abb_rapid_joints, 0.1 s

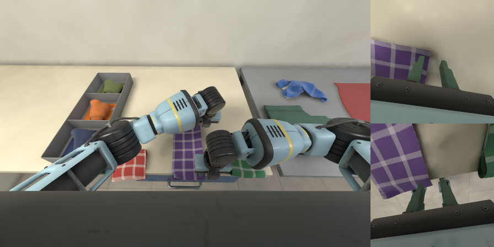R joints 88 31 -95 126 64 -86 96, 313 -82 829, -2 4 -100, 0 -100 -4, 34. L joints 82 -8 -72 63 41 -90 64, 537 -80 829, 22 4 -97, 0 -100 -4, 34. Torso joints 447. Base. Head 0 54. Camera 163 0 1352, 59 0 -81, 0 -100 0
T_ROB_R: MoveAbsJ [87.5,31.1,-94.8,126.2,63.7,-86.1,96.3], vmax, fine, tool0;
T_ROB_R: g_MoveTo 34.1;
T_ROB_L: MoveAbsJ [81.6,-7.6,-72.0,63.1,41.2,-90.5,63.8], vmax, fine, tool0;
T_ROB_L: g_MoveTo 34.0;
Set_torso [447.5];
Set_base [0.0,0.0,0.0];
Set_head [0.0,53.9];

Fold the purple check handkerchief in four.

T_ROB_R: MoveAbsJ [91.9,28.9,-94.0,127.6,68.7,-90.9,98.3], vmax, fine, tool0;
T_ROB_L: MoveAbsJ [83.0,-6.1,-69.0,66.8,43.9,-92.6,63.1], vmax, fine, tool0;
Set_base [0.1,0.1,0.0];
